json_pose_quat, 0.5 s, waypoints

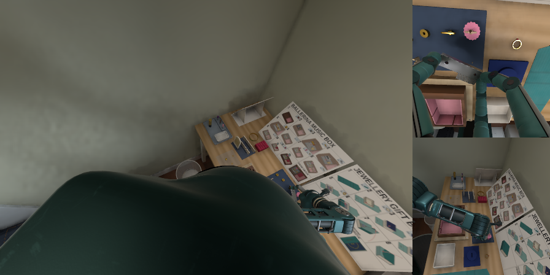R 343 -377 873, -2 -1 -100, -90 -43 2, 44, tips 0 -78 150, 6 3 152, -6 3 152. Base. Camera 88 29 1673, 43 22 -88, 45 -89 0
{"arm": {"position": [0.343, -0.377, 0.873], "rotation": [0.010, 0.844, -0.536, -0.006], "gripper": 0.044, "thumb": [0.000, -0.078, 0.150], "index": [0.006, 0.003, 0.152], "middle": [-0.006, 0.003, 0.152]}, "base": [0.000, 0.000, 0.000]}

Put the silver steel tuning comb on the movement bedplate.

{"arm": {"position": [0.343, -0.376, 0.882], "rotation": [0.009, 0.844, -0.536, -0.006], "gripper": 0.029, "thumb": [0.000, -0.051, 0.153], "index": [-0.013, -0.008, 0.138], "middle": [0.013, -0.008, 0.138]}}
